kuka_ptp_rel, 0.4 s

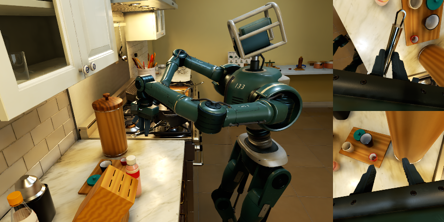R joints 118 34 -125 108 -122 45 78, 575 -112 1095, 69 18 -70, 26 -97 1, 57. L joints 98 21 -82 77 -89 96 -76, 543 80 1140, 11 -4 -99, 74 -67 11, 16. Torso joints 464. Base. Camera 549 923 1565, -11 -92 -38, -99 15 -6

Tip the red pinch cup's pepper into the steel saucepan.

R: PTP_REL {A1 -7.88, A2 -12.33, A3 2.08, A4 -11.89, A5 -2.28, A6 -0.30, A7 4.09}
L: PTP_REL {A1 10.38, A2 2.88, A3 0.42, A4 6.78, A5 -5.31, A6 4.79, A7 -4.16}
L: GRIP(8.7)
